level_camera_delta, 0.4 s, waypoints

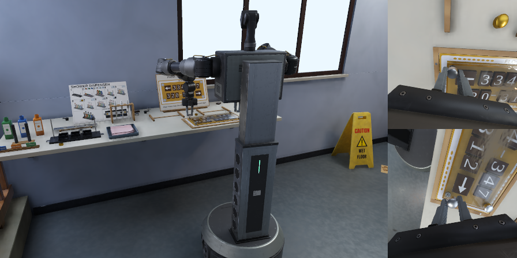R 327 570 1992, 0 100 0, -79 0 61, 24. L -34 595 1978, 0 100 0, 98 0 20, 24. Base. Camera 646, 0 34 94, 100 1 0

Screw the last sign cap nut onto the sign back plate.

R511522493500458500492 L500499500500500500491 B500500500
